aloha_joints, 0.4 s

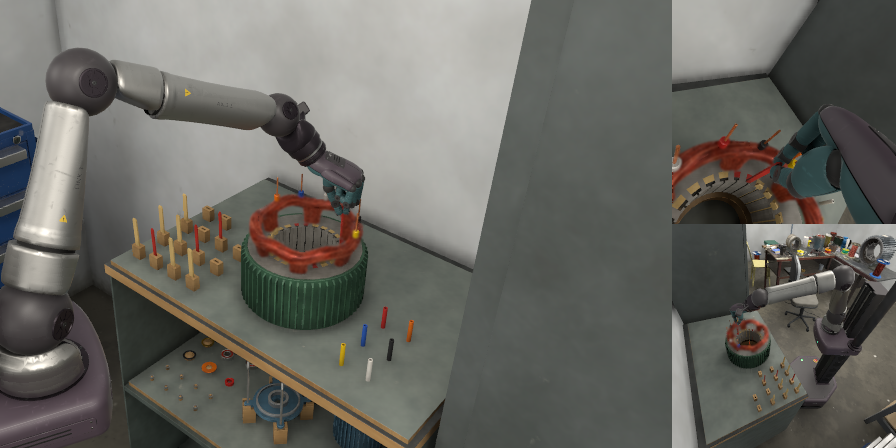R joints -44 32 -37 83 -15 40 60, 648 109 223, 10 0 -99, 84 -54 8, 0, tips 15 38 125, 17 51 125, 6 45 63, -10 43 56, -22 42 51. Torso joints 638. Base. Camera 18 -918 951, 43 72 -54, 88 -47 7
[-0.771, 0.555, -0.651, 1.455, -0.268, 0.701, 1.041, 0.00, 0.015, 0.038, 0.125, 0.017, 0.051, 0.125, 0.006, 0.045, 0.063, -0.010, 0.043, 0.056, -0.022, 0.042, 0.051, 0.638, 0.000, 0.000, 0.000]

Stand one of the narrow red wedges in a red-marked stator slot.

[-0.770, 0.539, -0.649, 1.437, -0.268, 0.731, 1.027, 0.06, 0.016, 0.030, 0.124, 0.016, 0.062, 0.125, 0.006, 0.044, 0.068, -0.010, 0.041, 0.060, -0.021, 0.040, 0.054, 0.638, 0.000, 0.000, 0.000]
